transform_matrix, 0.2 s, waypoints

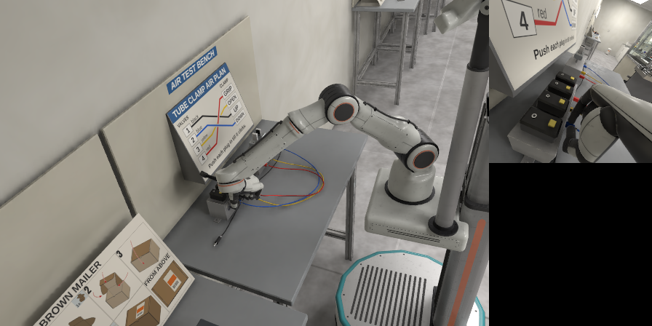R 658 205 39, 24 -1 -97, -10 -99 -1, 0, tips 22 53 154, 26 78 158, 10 64 89, -15 61 80, -32 60 72. Base. Camera 27 1228 1122, 39 -70 -60, -91 -40 -13
matrix: 0.964 -0.103 0.244 0.658 -0.103 -0.995 -0.013 0.205 0.244 -0.012 -0.970 0.039; gripper: 0.000; thumb: 0.022 0.053 0.154; index: 0.026 0.078 0.158; middle: 0.010 0.064 0.089; ring: -0.015 0.061 0.080; little: -0.032 0.060 0.072
base: 0.000 0.000 0.000

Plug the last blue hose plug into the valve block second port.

matrix: 0.964 -0.091 0.249 0.667 -0.092 -0.996 -0.006 0.206 0.248 -0.017 -0.969 0.039; thumb: 0.028 0.072 0.144; index: 0.030 0.058 0.144; middle: 0.009 0.064 0.089; ring: -0.014 0.061 0.080; little: -0.031 0.060 0.072
base: 0.001 -0.001 0.000
